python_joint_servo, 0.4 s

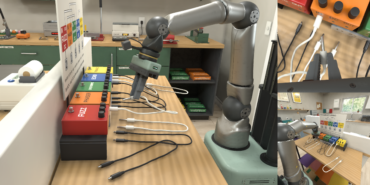R joints -17 1 3 102 3 57 -7, 487 176 113, 31 16 -94, 44 -90 -1, 13. Torso joints 334. Camera 536 941 409, -7 -93 -35, -100 7 3
arm.servo_j([-0.302, 0.017, 0.055, 1.773, 0.048, 1.003, -0.117])
arm.gripper.move(0.013)
torso.move(0.334)

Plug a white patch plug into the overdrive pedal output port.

arm.servo_j([-0.218, -0.014, -0.022, 1.806, -0.019, 1.000, 0.054])
arm.gripper.move(0.000)
